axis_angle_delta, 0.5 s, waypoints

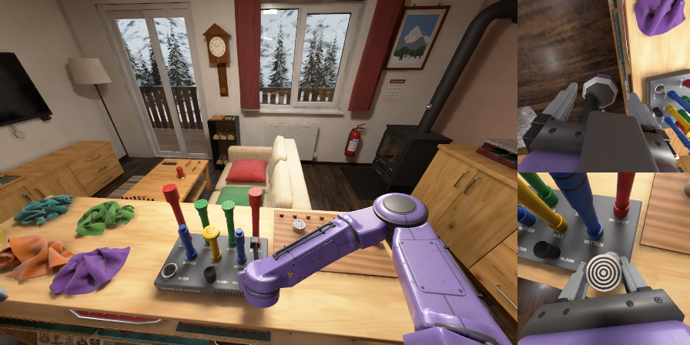R 429 -75 125, 53 3 -85, 5 -100 0, 58. L 381 464 331, 0 0 -100, 72 -69 0, 94. Base. Camera 137 -23 711, 81 -22 -54, -26 -97 0

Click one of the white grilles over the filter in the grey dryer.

right position: 2.0 -1.4 -2.0; rotation: -0.27 -0.96 0.03 0.2; gripper: 4.8
left position: 0.0 0.0 0.0
base: 0.0 0.0 0.0
